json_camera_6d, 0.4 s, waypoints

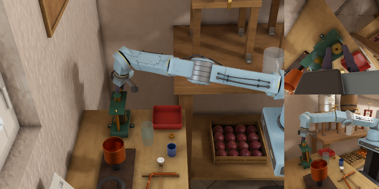R -108 -17 1721, -18 69 70, 55 -52 66, 25. Camera 1224, -6 -78 -62
{"arm": {"position": [-0.108, -0.017, 1.721], "rotation": [-0.817, -0.499, 0.287, 0.548, -0.520, 0.656], "gripper": 0.025}}

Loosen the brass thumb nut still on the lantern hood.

{"arm": {"position": [-0.101, -0.014, 1.722], "rotation": [-0.973, -0.006, -0.231, -0.173, -0.647, 0.743], "gripper": 0.017}}
